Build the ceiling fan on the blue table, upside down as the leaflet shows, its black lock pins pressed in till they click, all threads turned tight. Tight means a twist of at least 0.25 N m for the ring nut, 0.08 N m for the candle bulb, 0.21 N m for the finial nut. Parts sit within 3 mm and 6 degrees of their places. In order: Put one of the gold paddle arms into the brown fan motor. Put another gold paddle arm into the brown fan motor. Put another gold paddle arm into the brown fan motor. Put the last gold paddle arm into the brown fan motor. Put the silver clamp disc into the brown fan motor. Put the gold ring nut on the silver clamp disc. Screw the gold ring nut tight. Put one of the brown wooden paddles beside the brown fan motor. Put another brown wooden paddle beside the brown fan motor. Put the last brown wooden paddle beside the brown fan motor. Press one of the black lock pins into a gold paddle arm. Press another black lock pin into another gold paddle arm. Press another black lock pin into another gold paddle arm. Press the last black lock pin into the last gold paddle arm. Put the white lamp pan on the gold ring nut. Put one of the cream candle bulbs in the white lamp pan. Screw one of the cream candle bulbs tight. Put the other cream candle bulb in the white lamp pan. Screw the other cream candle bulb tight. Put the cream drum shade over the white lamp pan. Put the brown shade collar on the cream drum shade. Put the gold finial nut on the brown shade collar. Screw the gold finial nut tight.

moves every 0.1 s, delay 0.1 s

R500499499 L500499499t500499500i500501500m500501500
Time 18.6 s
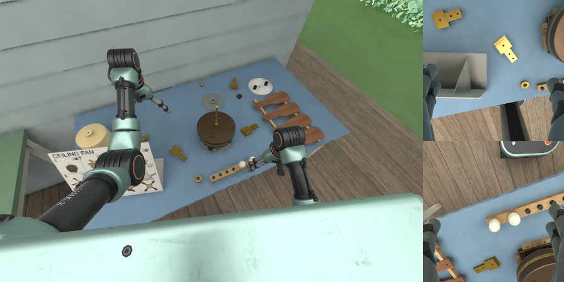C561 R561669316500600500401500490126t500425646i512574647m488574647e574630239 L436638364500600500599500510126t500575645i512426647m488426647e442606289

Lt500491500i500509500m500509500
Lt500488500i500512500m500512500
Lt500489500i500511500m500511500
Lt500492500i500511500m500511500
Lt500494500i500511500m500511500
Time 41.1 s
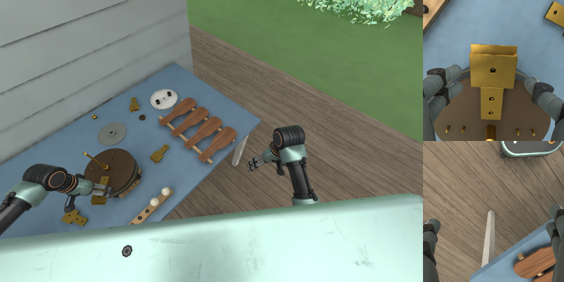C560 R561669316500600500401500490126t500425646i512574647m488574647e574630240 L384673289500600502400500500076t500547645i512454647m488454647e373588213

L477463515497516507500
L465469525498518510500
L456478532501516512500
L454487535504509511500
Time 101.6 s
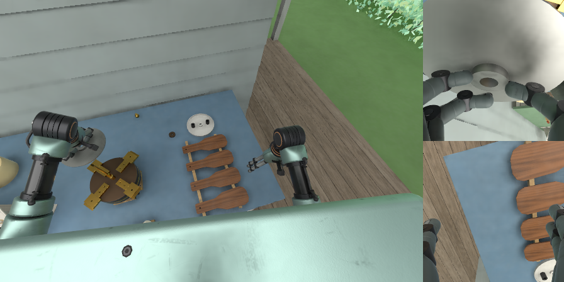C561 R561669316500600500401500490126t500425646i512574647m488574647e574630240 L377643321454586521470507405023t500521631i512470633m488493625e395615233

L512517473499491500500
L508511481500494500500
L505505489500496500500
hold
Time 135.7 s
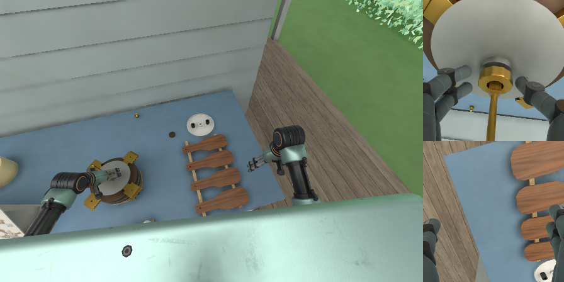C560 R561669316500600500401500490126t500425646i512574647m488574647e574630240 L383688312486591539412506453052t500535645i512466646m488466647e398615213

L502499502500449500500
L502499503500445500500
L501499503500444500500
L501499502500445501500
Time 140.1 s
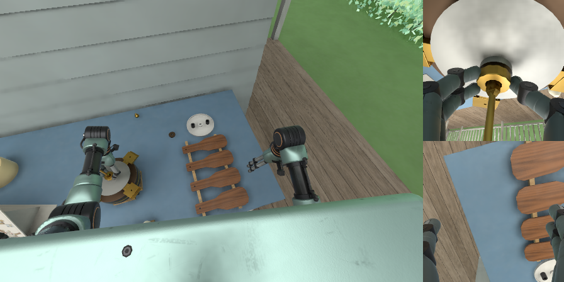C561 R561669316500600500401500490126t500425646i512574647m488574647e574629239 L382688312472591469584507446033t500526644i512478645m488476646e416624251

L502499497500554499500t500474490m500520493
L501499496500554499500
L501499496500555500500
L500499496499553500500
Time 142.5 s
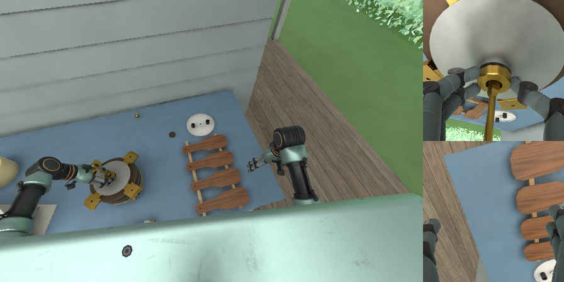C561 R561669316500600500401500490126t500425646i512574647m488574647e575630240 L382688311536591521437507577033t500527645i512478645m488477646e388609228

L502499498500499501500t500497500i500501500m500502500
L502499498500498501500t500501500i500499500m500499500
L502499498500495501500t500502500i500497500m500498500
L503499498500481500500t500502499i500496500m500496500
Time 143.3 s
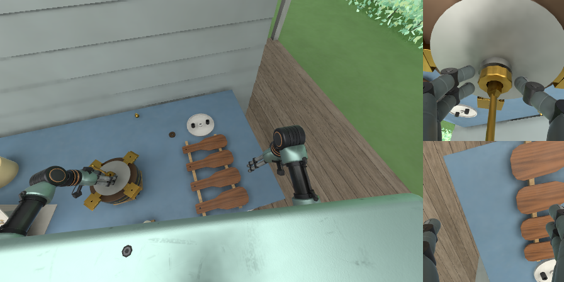C560 R561669316500600500401500490126t500425646i512574647m488574647e575630240 L383688311518591537405506531051t500536645i512468646m488468646e386606217

L503499500500462500500
L503500500500462500500t500499500
L503499500500463500500
L503499500500460500500
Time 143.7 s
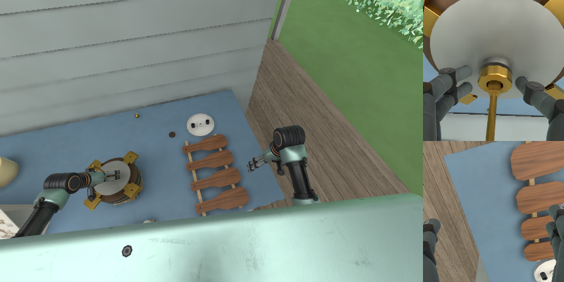C560 R561669316500600500401500490126t500425646i512574647m488574647e574630240 L383689311495591541403506475052t500535645i512467647m488466647e392610212

L503499501500456500500
L503499501500451500500
L502498502500449501500
L501499502500446501500
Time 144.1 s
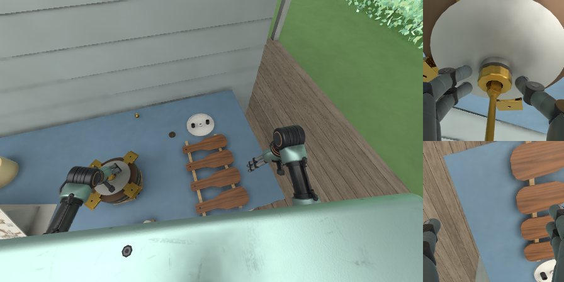C560 R561669316500600500401500490126t500425646i512574647m488574647e574630240 L383688312470591528443506418052t500535645i512467647m488466647e406621218

L501499503500445500500
L501499503500446500500
L500499502500446500500
L499499502500446500500
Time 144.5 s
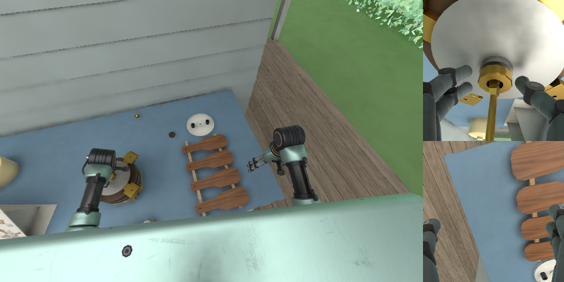C561 R561669316500600500401500490126t500425646i512574647m488574647e574630240 L383688313459591497521507402052t500535645i512466647m488466647e417627235

L498499501500446500500
L498499501500446500500
L497499501500447500500
L497499500500446500500
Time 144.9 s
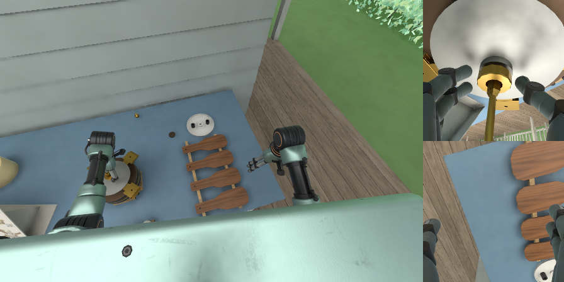C561 R561669316500600500401500490126t500425646i512574647m488574647e574630240 L382689313474591468586506449052t500535645i512466647m488466647e415623254

L497499499500446500500
L497498499500445500500
L497498498500445500500
L497499497501446500500
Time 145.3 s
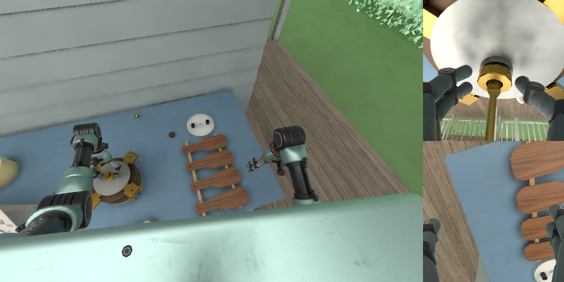C561 R561669316500600500401500490126t500425646i512574647m488574647e574630239 L382688312506591459596506527052t500535645i512466647m488466647e407615264

L497499497501446500500
L498498496500445500500
L499499496500446500500
L500499496500447500500
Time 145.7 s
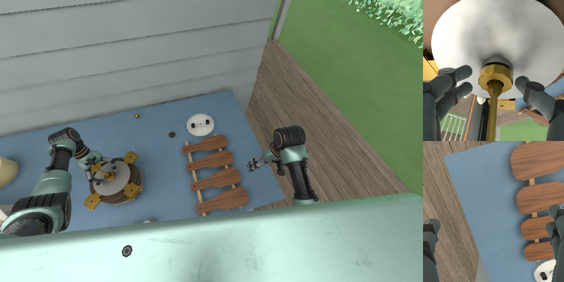C561 R561669316500600500401500490126t500425646i512574647m488574647e575630239 L381689312533591476546507589052t500535645i512466647m488466647e398612258

L501499496500446500500
L501499496501453500500
L502498497501474499500
hold
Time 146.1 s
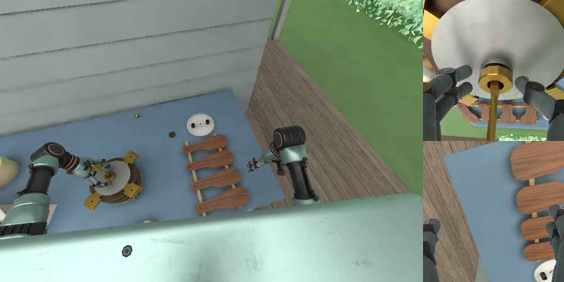C560 R561669316500600500401500490126t500425646i512574647m488574647e575630240 L382688311541591500485506599052t500535645i512466647m488466647e391612243

hold
hold
hold
L500499498t500498500i500503500m500503500
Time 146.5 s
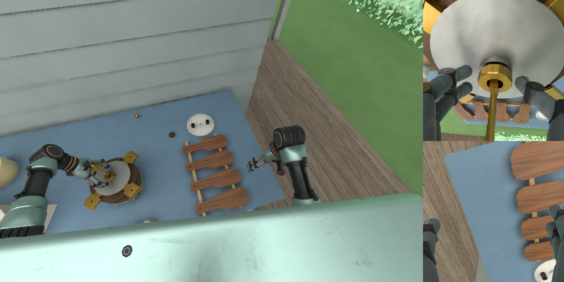C561 R561669316500600500401500490126t500425646i512574647m488574647e574630240 L382688311542591501485506599052t500535645i512466647m488466647e391612242

L500499498500501501500t500489500i500511500m500511500
Lt500496499i500504499m500504499
L501499499500501500500t500485496i500511497m500512497
L501499499500501500500t500475491i500517494m500518494
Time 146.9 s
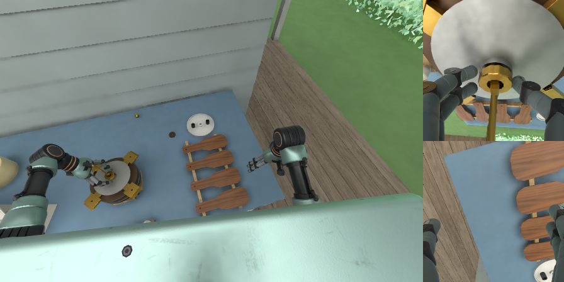C561 R561669316500600500401500490126t500425646i512574647m488574647e575630240 L382688312541591500486506599039t500530645i512474646m488474646e391612243

L501499499500505500500t500468486i500522492m500522492
L501499498500524500500t500470487m500521492
L501499499500544501500t500469487i500521493m500524492
L502499500499553501500m500523492
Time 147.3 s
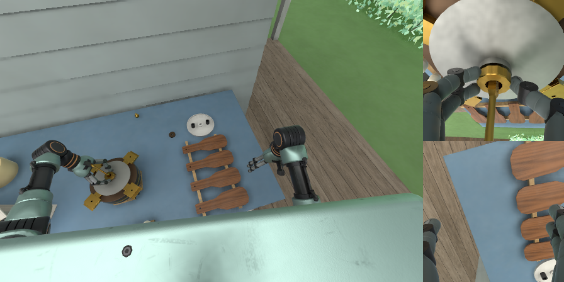C561 R561669316500600500401500490126t500425646i512574647m488574647e575630240 L382689312539591487519506598033t500527644i512478645m488477645e395612252

L502499500499555500500
L502499500500555500500t500470487i500519493m500522492
L503499499500556500500
L503499499500556501500t500471488i500519494m500521493
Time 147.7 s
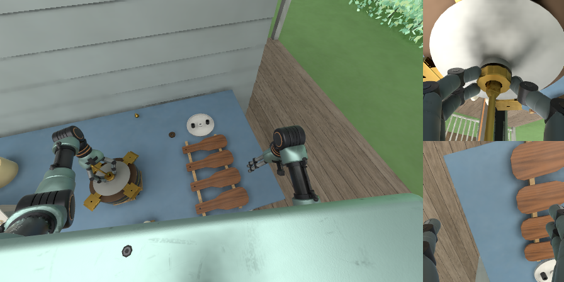C561 R561669316500600500401500490126t500425646i512574647m488574647e574629239 L382689312517591463585506553032t500527644i512478645m488477645e404613264

L503499498500555501500
L503499498500555500500
L503499498499554500500t500472489i500519494
L502499497500555500500
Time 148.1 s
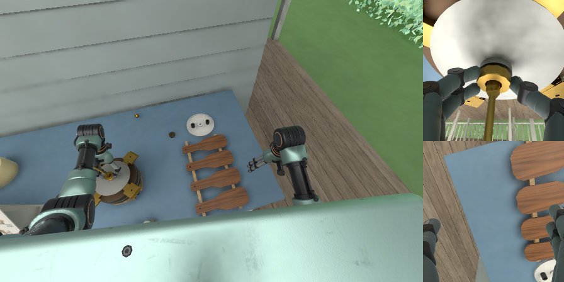C561 R561669316500600500401500490126t500425646i512574647m488574647e574629239 L382689312483591462596507474033t500527644i512478645m488476645e413620259

L502499497500554500500
L502499496500554500500
L501499496499555500500t500473490i500518494m500520494
L501499496499555500500
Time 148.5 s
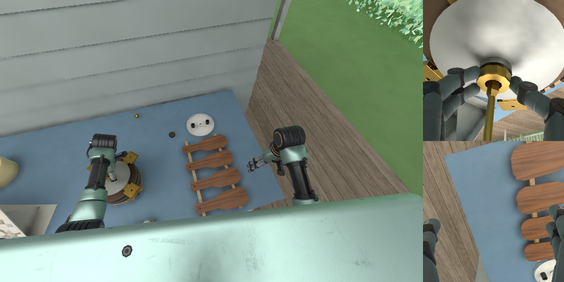C561 R561669316500600500401500490126t500425646i512574647m488574647e574630240 L383689312461591487546507412033t500526644i512477646m488476646e418627242

L500499496500554500500t500475490
L499499496500554500500i500517494m500520493
L499499496499555500500t500477491m500519493
L499499497499555499500t500477492i500516495m500518494
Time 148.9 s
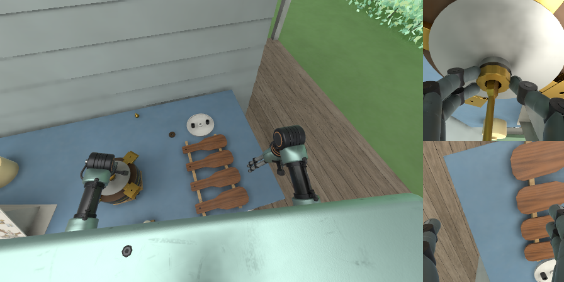C560 R561669316500600500401500490126t500425646i512574647m488574647e574630240 L383689312463591519467506406033t500526645i512477646m488476646e412624222

L499499497500554499500t500478492
L499499497500550500500i500515495
L499499498500547500500
L499499498500543500500t500478492m500517494
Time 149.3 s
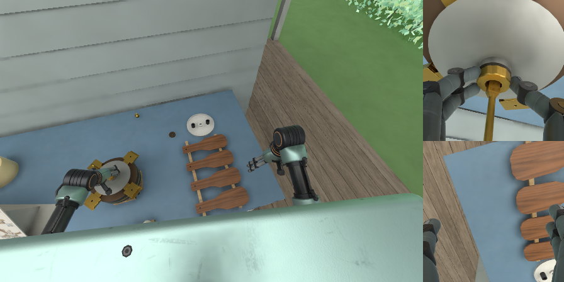C560 R561669316500600500401500490126t500425646i512574647m488574647e575630241 L383689312486591539411506455033t500527645i512478645m488476646e396613213

L499499498500540500500
L499499499499538500500
L500499499499538500500
L500499499500537500500
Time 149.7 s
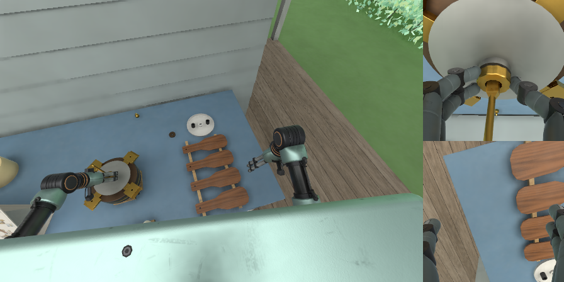C560 R561669316500600500401500490126t500425646i512574647m488574647e575630240 L382689311511591540401506512033t500527645i512478645m488476646e387607215

L500499499500537500500
L500499499500540501500
L500499499500542501500
L501499499500536500500
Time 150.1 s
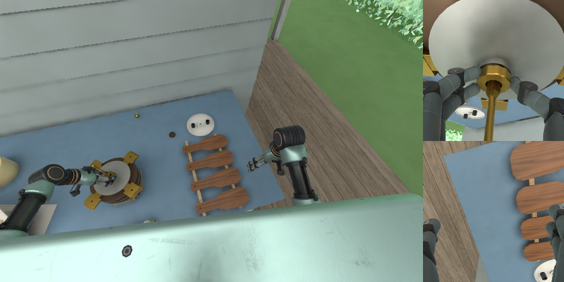C561 R561669316500600500401500490126t500425646i512574647m488574647e575630240 L382689311531591527424506565033t500527645i512478645m488476646e387608224

L502499499500520500500
L502499498
hold
hold
